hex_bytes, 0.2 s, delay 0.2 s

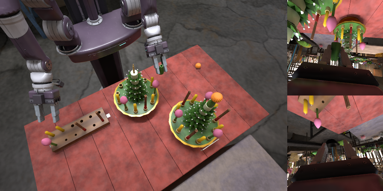R -399 593 203, -2 68 -74, 100 0 -3, 52. L 82 571 436, 25 68 -69, 94 -2 33, 27. Base. Camera 1662, 0 89 47, 100 0 0

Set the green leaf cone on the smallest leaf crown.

8008008008008008007366D764F6C78A37FB890D0A800800800
